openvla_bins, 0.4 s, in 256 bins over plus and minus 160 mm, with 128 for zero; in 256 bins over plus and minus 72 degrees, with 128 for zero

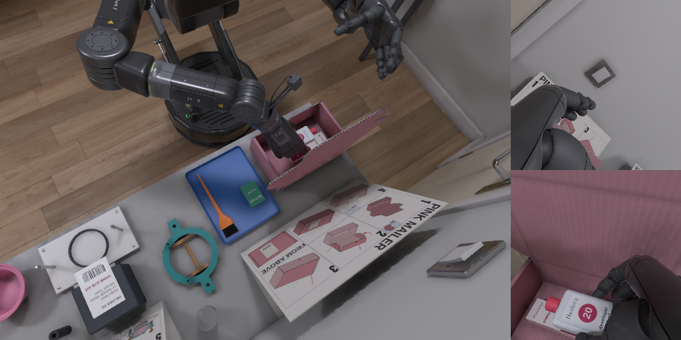R 117 -83 801, 34 -8 94, 51 85 -11, 27, tips 15 18 124, 15 73 125, 6 45 62, -10 42 56, -22 42 51. L 211 -236 570, -63 69 -35, -77 -63 13, 96, tips 15 12 123, 21 -106 124, 4 -106 125, -13 -107 122, -28 -104 102. Base. Camera 851, 9 -31 -95

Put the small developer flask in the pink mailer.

156 120 136 128 127 128 30 128 128 128 128 128 128 128 128 128 128 128 128 128 128 128 129 128 128 128 128 128 255 128 128 128 128 128 128 128 128 128 128 128 128 128 128 128 128 128 128
